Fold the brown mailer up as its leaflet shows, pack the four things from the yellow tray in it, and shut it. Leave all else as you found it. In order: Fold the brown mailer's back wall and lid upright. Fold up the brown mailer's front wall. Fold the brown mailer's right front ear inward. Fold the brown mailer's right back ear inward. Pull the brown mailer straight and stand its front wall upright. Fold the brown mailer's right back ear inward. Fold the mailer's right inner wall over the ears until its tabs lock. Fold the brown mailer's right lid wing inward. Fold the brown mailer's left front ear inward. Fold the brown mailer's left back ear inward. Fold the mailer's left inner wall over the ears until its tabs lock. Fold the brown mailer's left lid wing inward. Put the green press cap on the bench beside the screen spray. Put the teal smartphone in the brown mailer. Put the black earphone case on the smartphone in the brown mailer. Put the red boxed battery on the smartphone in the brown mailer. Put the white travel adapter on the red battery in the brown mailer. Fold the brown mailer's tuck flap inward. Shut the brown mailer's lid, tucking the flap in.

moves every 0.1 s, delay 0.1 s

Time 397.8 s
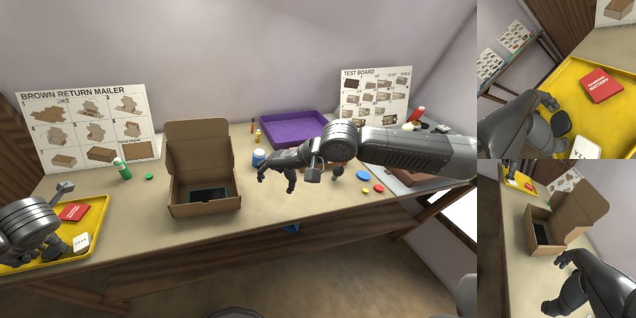C543 R528606337500600500415500553074t515502624i524591626m506591625r490540566l478539559e619548291 L376631297500600500600500499058t514490624i523416626m506417625r490460566l479461560e364566228

Lt502483498i500508499m500507499r500500497l501500497
Lt502482498m500507499
Lt502483498i500508499m500507499r500500497l501499497
Lt501487498i500508499m500508499r500500497
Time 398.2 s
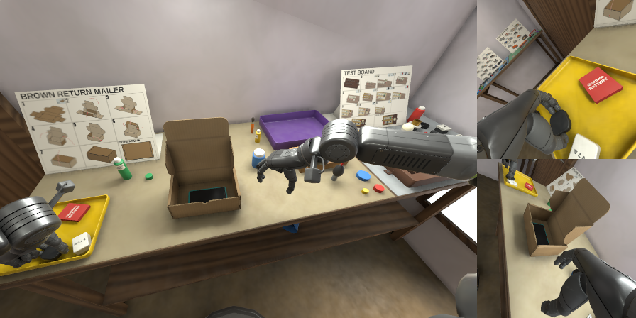C543 R528606337500600500415500553074t515502624i524591626m506591625r490540566l478539559e619548291 L376631297500600500600500498044t515481624i523422625m506422624r490460563l479461557e364566228

Lt501487498l500500498
Lt501486498r500500497l500500498
Li499507500m500507499l500500498
Lr500499497l500499498
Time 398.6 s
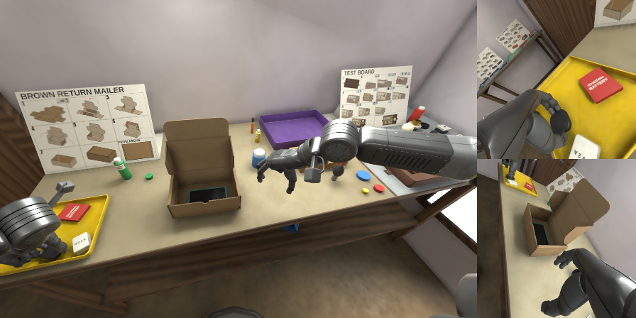C543 R528606337500600500415500553074t515502624i524591626m506591625r490540566l478539559e619548291 L376631297500600500600500499041t515481624i524424625m506424625r490460559l479460554e364566228

Lt501485497l500499498
L500504499
Lr500499498l500499498
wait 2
Li499507499r499498499
